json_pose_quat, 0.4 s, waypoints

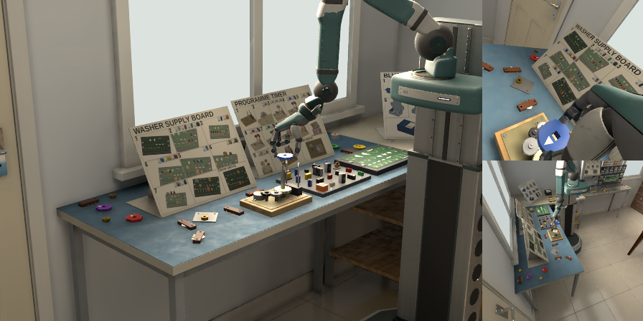R 392 -301 958, 19 10 -98, 48 -88 0, 31, tips 16 14 124, 15 76 126, 6 45 63. Base. Camera 1967 1165 1625, -65 -69 -31, -73 69 -1
{"arm": {"position": [0.392, -0.301, 0.958], "rotation": [0.026, -0.963, -0.248, -0.103], "gripper": 0.031, "thumb": [0.016, 0.014, 0.124], "index": [0.015, 0.076, 0.126], "middle": [0.006, 0.045, 0.063]}, "base": [0.000, 0.000, 0.000]}

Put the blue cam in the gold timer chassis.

{"arm": {"position": [0.395, -0.302, 0.957], "rotation": [0.027, -0.963, -0.247, -0.102], "gripper": 0.016, "thumb": [0.017, 0.025, 0.123], "index": [0.016, 0.066, 0.124], "middle": [0.006, 0.045, 0.062]}, "base": [0.016, 0.000, -0.002]}
